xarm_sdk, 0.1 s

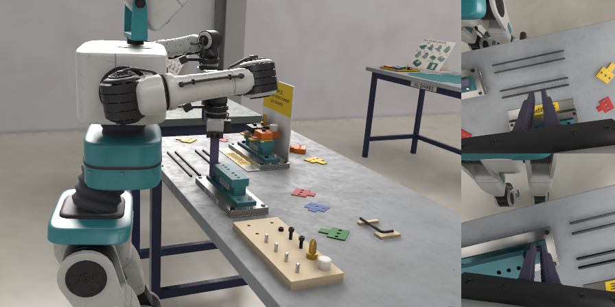R 296 118 48, 0 0 -100, 15 99 0, 11. L 301 380 152, 0 0 -100, -17 98 0, 17. Base. Camera 88 -1388 546, 16 95 -28, 99 -15 5
right.set_servo_cartesian([296.4, 117.8, 48.4, -179.9, 0.2, 171.3])
right.set_gripper_position(71)
left.set_servo_cartesian([300.6, 379.6, 151.8, 179.9, 0.0, -170.0])
left.set_gripper_position(110)
base.move(0.0, 0.0, 0.0)

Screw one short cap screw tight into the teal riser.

right.set_servo_cartesian([296.5, 117.8, 48.4, -179.9, 0.2, 142.3])
right.set_gripper_position(1)
left.set_servo_cartesian([301.0, 379.5, 152.2, 179.9, 0.0, -170.0])
